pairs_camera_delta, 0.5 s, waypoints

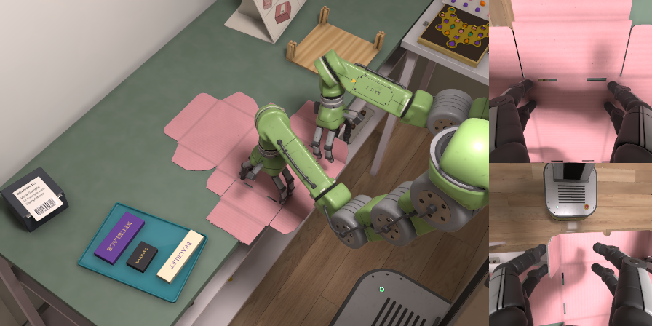R 243 -43 1669, 10 77 63, -57 56 -59, 70, tips 18 -43 147, 18 43 146, -18 42 146, -18 -43 146. L 59 56 1648, -3 60 80, -80 -49 34, 114, tips 18 65 147, 18 -66 147, -18 -65 146, -18 65 146. Base. Camera 1365, 3 -60 -80

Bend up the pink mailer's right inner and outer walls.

R: position x=+40 y=-75 z=+47 rotation rx=-6.5 ry=-5.1 rz=+6.4 grip=-19 thumb thumb_x=+0 thumb_y=+7 thumb_z=+0 index index_x=+0 index_y=-8 index_z=+0 middle middle_x=+0 middle_y=-8 middle_z=+0 ring ring_x=+0 ring_y=+8 ring_z=+0 | L: position x=+1 y=+4 z=+4 grip=-16 thumb thumb_x=+0 thumb_y=-1 thumb_z=-1 index index_x=+0 index_y=+8 index_z=+2 middle middle_x=+0 middle_y=+7 middle_z=+1 ring ring_x=+0 ring_y=-5 ring_z=+1 | base forward=+0 left=+0 turn_left=+0.0
